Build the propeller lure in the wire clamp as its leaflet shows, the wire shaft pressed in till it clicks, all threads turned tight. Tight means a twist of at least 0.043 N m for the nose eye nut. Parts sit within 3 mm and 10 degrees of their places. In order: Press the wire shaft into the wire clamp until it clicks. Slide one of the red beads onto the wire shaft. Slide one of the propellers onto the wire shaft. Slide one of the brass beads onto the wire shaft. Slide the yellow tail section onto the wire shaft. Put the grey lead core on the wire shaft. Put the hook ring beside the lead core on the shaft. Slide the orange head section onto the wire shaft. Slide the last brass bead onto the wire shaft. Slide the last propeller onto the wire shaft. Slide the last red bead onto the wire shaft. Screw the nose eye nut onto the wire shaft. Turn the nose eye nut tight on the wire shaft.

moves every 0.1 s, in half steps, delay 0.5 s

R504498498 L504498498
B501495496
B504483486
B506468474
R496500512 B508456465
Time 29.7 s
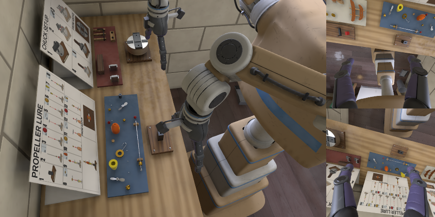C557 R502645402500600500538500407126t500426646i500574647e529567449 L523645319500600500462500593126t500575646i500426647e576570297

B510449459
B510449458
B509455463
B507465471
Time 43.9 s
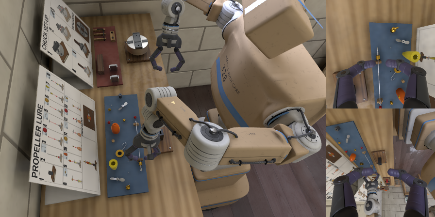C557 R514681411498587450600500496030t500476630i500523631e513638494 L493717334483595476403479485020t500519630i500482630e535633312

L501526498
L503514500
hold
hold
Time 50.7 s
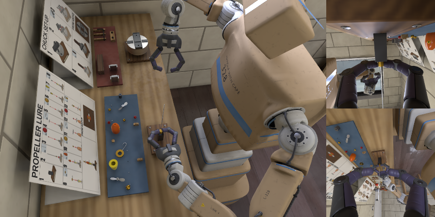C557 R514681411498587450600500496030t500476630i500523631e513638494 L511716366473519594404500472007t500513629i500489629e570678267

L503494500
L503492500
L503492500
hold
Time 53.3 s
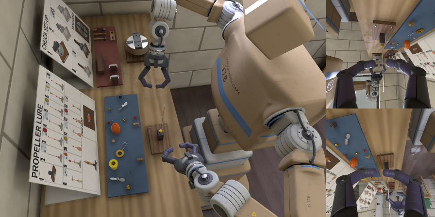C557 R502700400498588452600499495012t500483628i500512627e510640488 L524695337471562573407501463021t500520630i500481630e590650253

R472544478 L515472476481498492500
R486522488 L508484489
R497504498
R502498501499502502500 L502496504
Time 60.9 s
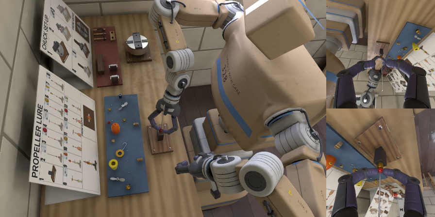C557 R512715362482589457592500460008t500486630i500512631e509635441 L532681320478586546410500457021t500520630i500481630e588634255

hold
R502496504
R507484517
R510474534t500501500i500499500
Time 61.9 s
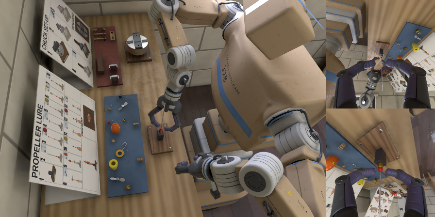C557 R512713366482588457592500460020t500481630i500518631e508633444 L532681320478586546410500457021t500520630i500481630e588634256

R420526561505514496500
R421524559504514498500
R420526561506514499500
R425524557506514499500
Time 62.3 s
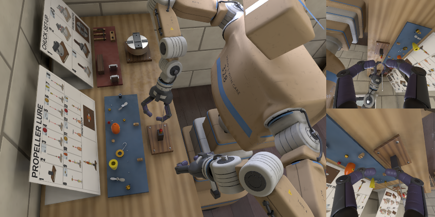C557 R502714378479589460588500453018t500482630i500517631e506633455 L532681321478586546410500457021t500520630i500481630e588634255

R440520546503512500500
R460514533503508500500
R480504518
R495498507
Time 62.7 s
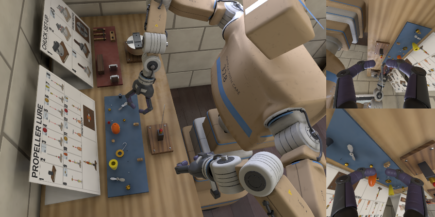C557 R484720390478591466583499444018t500482630i500517631e505638465 L532681321478586546410500457021t500520630i500481630e588634255

hold
hold
R502510501
R501522498499502502500
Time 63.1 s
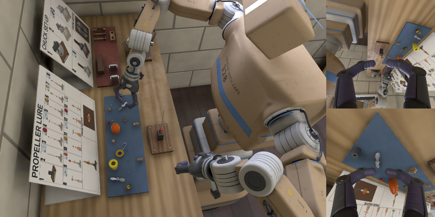C557 R470725400477593470578500438018t500482630i500517631e505641469 L532681321478586546410500457021t500520630i500481630e589634255

R501524498
R502520501
R503518502
R502514501
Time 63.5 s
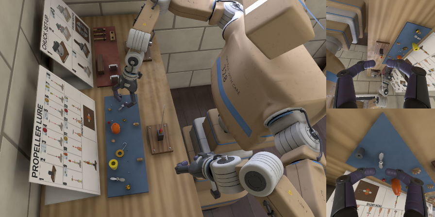C557 R470726400476593471578500438018t500482630i500517631e505641469 L532681321478586546410500457021t500520630i500481630e589634255

R500506503
hold
R503500502
R503500502t500504500i500495500
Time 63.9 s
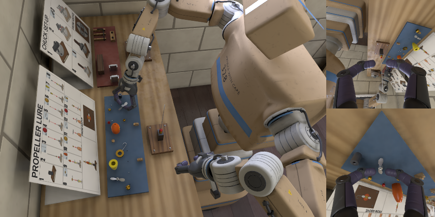C557 R470731400476593471578500437018t500482630i500517631e504645468 L532681321478586546410500457021t500520630i500481630e589634255

hold
Rt500504500
Rt500503500i500496500
Rt500503501i500496501
Rt500498500i500500501
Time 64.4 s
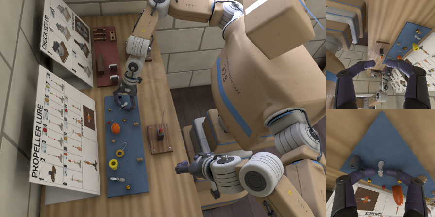C557 R469733400476592471578500437018t500482630i500517630e504646468 L532681320478586546410500457021t500520630i500481630e589634255

Rt500500499i500498498
Rt500501498i500496497
R500498503
R502488501t500503500i500496499
R503474502
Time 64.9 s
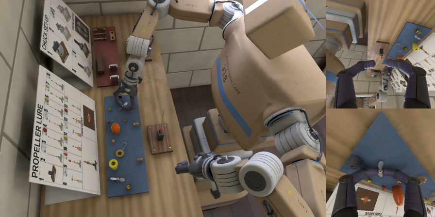C557 R470733400476592471578501437007t500487630i500511631e504646468 L532681321478586546410500457021t500520630i500481630e588634255

R507456497500498500500t500502500i500498500e502472497
R514442490500496500500t500501499e503462495
R528432478500490500500i500498499e505458489
R540422467500486500500e508452486
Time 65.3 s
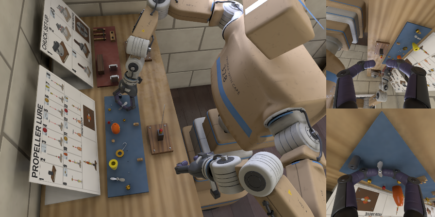C557 R469733400476593471578500437007t500487629i500510629e504646468 L532681321478586546410500457021t500520630i500481630e588634255

R547418462501486498500t500502499i500497499e510448475
R549414459501484498500
R550414457500482500500
R549416459500484500500t500503499i500496498
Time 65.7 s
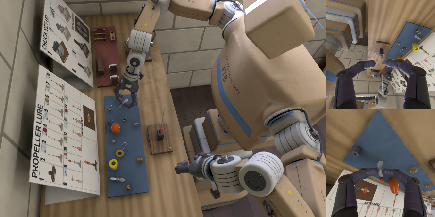C557 R471725399476592470578500438007t500487630i500511630e505641468 L532681321478586546410500457021t500520630i500481630e589634255

R548416460500484497500
R549414459500484497500t500503499i500495498
R549416459500484500500
R549418459500484500500
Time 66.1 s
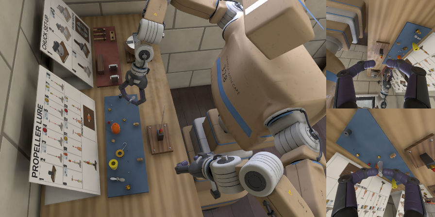C557 R481706389480593468586501448007t500487629i500510630e507629464 L532681320478586546410500457021t500520630i500481630e589635255

R548416460500484500500i500496498
R548418460500484500500e537452462
R553426457498484499500t500502499i500497498e539456459
R554438455498486499500
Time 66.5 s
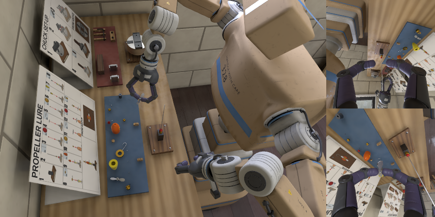C557 R492688380484592465591500459006t500487630i500510630e511619459 L532681321478586546410500457021t500520630i500481630e588634255

R548464460500492500500
R539484469
R522496483
R507498497
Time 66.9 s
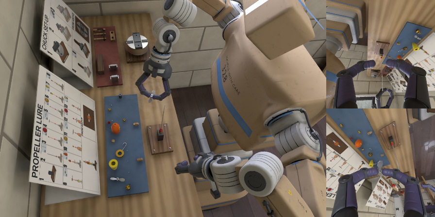C557 R502670371488593464595501470006t500487630i500510630e518609451 L532681321478586546410500457021t500520630i500481630e588634255

hold
hold
R503510502498502503500
R503522502498504506500
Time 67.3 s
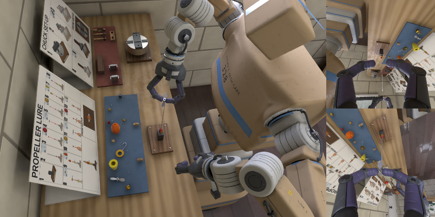C557 R512664363490593464597501475006t500487630i500510630e525603443 L532681320478586546410500457021t500520630i500481630e588634256

R503524502
R500520503500500503500
R500524503502496501500
R503536502500490500500
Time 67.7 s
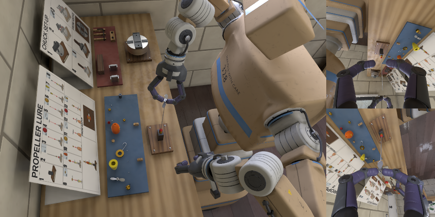C557 R511664362490592463597501474006t500487630i500510630e525603443 L532681321478586546410500457021t500520630i500481630e588634256

R502558504500484500500
R501576506500478500500
R500586503498474499500
R503590502497472500500
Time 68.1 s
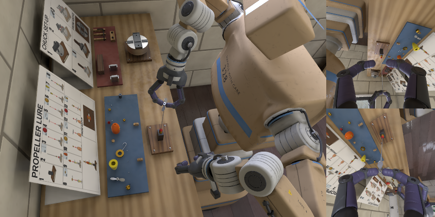C557 R511670362486592463596504473006t500487630i500510630e523605443 L532681321478586546410500457021t500520630i500481630e588634256

R503590502499472502500e474552499
R502588504500472500500i500496498e479550495
R502578504500476500500t500503499
R502566504499480502500i500495498
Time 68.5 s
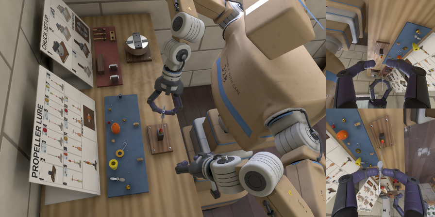C557 R512684362492592462599503486006t500487630i500510630e518612443 L532681321478586546410500457021t500520630i500481630e588634256

R500546503499488502500i500496498
R500524503t500502499
R503508502500498500500t500501499i500499499
Rt500499500i500501500
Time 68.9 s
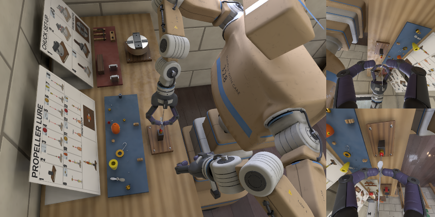C557 R512704362500592462600503507006t500487630i500510630e512624443 L532681320478586546410500457021t500520630i500481630e588634256

Rt500497500i500503500
Rt500495500i500505500
Rt500494500i500506500
Rt500497500
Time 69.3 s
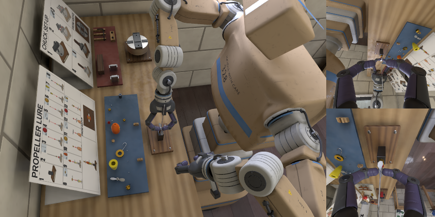C557 R512712362502592461599503514006t500488630i500510630e510631442 L532681321478586546410500457021t500520630i500481630e588634255

hold
Rt500501500
hold
R501496506
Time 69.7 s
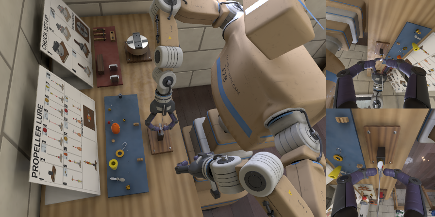C557 R512713362503592462599503515014t500483630i500514630e510631442 L532681320478586546410500457021t500520630i500481630e588634255

R499484522
R496472537498502499500t500499500
R487472540497510500500
R477482535497518500500
R467494526498526499500
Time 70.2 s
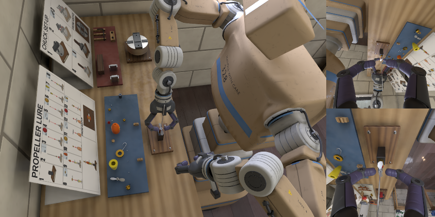C557 R512713362503592462599503515019t500482630i500518631e510631442 L532681320478586546410500457021t500520630i500481630e588634256

R459502520498534499500
R453506521497540500500
R453506521496540502500
R453510521496538502500
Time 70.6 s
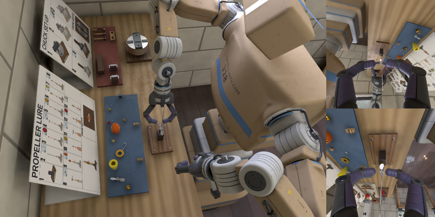C557 R510708369501592460599504510020t500481630i500518631e509629449 L532681321478586546410500457021t500520630i500481630e588634256

R453514521497540500500e497510505
R457516519497540500500e497510500
R462518515496538502500e497514498
R462524515496538502500
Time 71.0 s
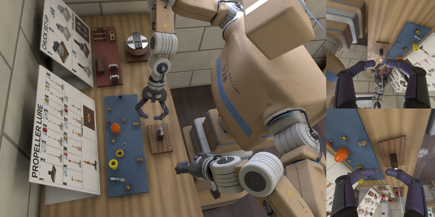C557 R500709373491591460599503485020t500481630i500518631e507630454 L532681320478586546410500457021t500520630i500481630e588634255

R462524515496538502500
R462526515497538500500
R461530517497540500500
R464530516496538502500
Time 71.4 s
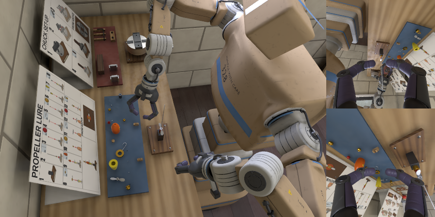C557 R490713377479590462590503456020t500481630i500518631e507632455 L532681321478586546410500457021t500520630i500481630e588634255

R465526515496536502500
R472522512497530500500
R481514509499522502500
R491506506499512502500
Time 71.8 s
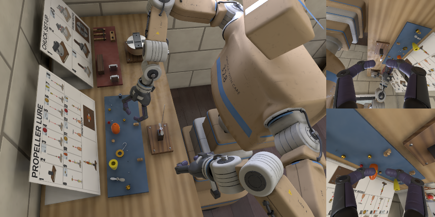C557 R480719380469589468574501432020t500481630i500518631e506637454 L532681321478586546410500457021t500520630i500481630e588634255

R498500503
hold
hold
R504508501
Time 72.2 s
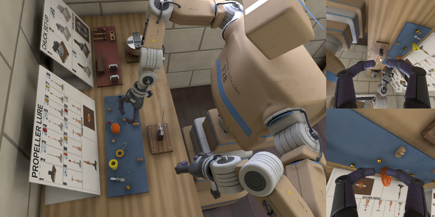C557 R473725382461589474555500417020t500481630i500518631e505642451 L532681321478586546410500457021t500520630i500481630e588634255

R503520500
R502524501
R500520503
R503516502
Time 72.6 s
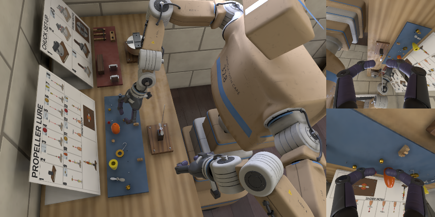C557 R472726383460588475552500415020t500481630i500518631e505643450 L532681321478586546410500457021t500520630i500481630e588634255

R503514502
R502508501
hold
hold
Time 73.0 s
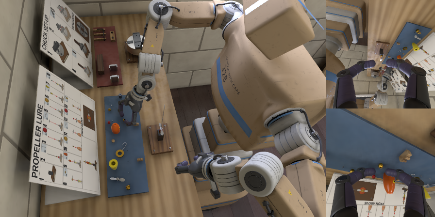C557 R472730382460588475553500415020t500481630i500518631e505646449 L532681320478586546410500457021t500520630i500481630e588634255

Rt500505501i500496501
hold
Ri500495500
Rt500503500i500495500
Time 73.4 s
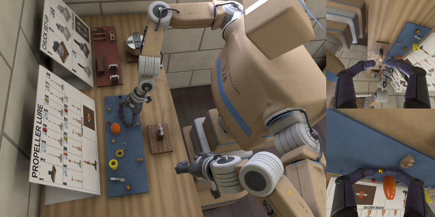C557 R472733382460588475553500415020t500481630i500517630e505648449 L532681321478586546410500457021t500520630i500481630e588634255

Rt500503500i500495500
Ri500498500
Rt500499500i500498499
Rt500501498i500495497
R502498504
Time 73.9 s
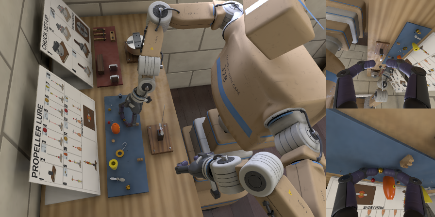C557 R472733382460588475553500415010t500486630i500513630e505648449 L532681320478586546410500457021t500520630i500481630e588634255

R502488504t500503499i500495498
R503472502t500502500i500497499e500478497
R507452500500496500500t500501500i500498500
R513434495500492500500i500498499
R525418489500486500500
R536406484500478500500t500502499i500497498
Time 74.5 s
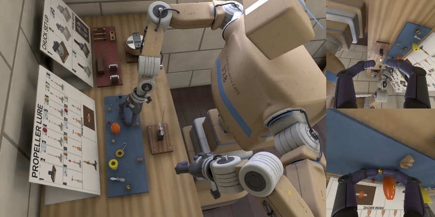C557 R472733382460588475553500415007t500487629i500510630e505648449 L532681320478586546410500457021t500520630i500481630e588634255

R542400483500474500500
R544396482501472498500
R545396481501474498500t500503499i500496499e520434502
R544396480500474500500i500496498e523436502
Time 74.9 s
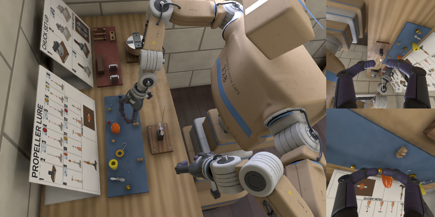C557 R474724382461588474555500417007t500487630i500511631e506641450 L532681320478586546410500457021t500520630i500481630e588634255

R543400481500472500500i500495498e524444500
R543398481501472498500t500503498e527446500
R544400480501472498500
R548408478500472500500
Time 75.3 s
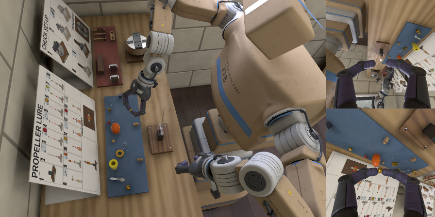C557 R482703378466588467569500428007t500487630i500510630e508629453 L532681321478586546410500457021t500520630i500481630e588634255

R564432469498476499500
R577456461500480497500t500502499
R571478465501486498500i500496498
R555494475t500502500i500497499
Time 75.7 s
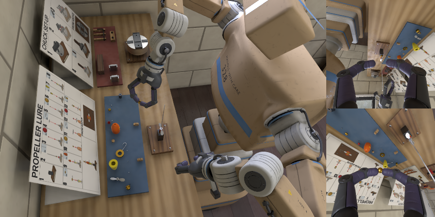C557 R490684374471588462580501441006t500487630i500510630e513616453 L532681320478586546410500457021t500520630i500481630e588634255

R530500489
Rt500502499
R502498504
hold
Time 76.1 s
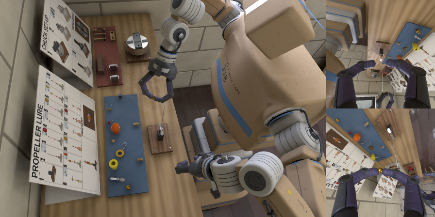C557 R504667366480588457591500458006t500487629i500510630e519608450 L532681321478586546410500457021t500520630i500481630e588634255

hold
R503506502
R503516502
R502520504
